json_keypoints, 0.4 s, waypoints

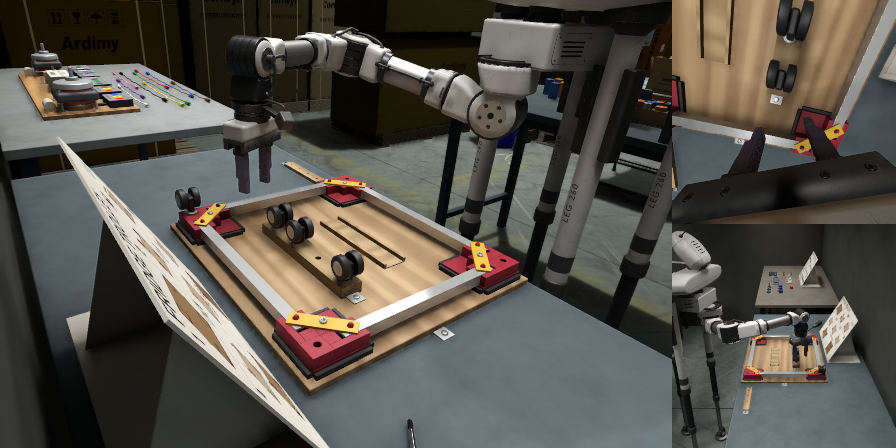R 757 -27 98, 0 0 -100, 75 66 0, 54. Base. Camera 917 778 420, -34 -83 -45, -93 36 5
{"arm": {"points": [757.1, -27.1, 217.9, 729.3, -52.1, 98.0, 784.8, -2.8, 97.8]}, "base": [0.0, 0.0, 0.000]}

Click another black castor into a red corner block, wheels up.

{"arm": {"points": [735.9, -21.5, 194.9, 700.1, -31.5, 74.9, 771.8, -12.0, 75.0]}}
